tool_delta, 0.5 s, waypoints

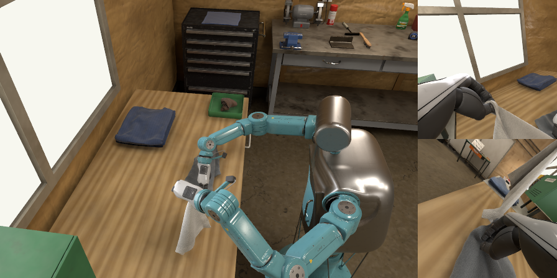R -12 1126 974, -1 100 -6, -20 -6 -98, 1, tips 16 44 122, 22 62 126, 5 57 124. L -69 786 678, -8 81 58, 92 28 -26, 0, tips 17 -41 124, 22 -54 125, 5 -51 123. Base. Camera 1979, 0 64 77, 100 -1 0

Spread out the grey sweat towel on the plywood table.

R500491511504500500499t504529483i498472487m500490495 L498496479502500500501t504465479i497524487m500507495 B500499500
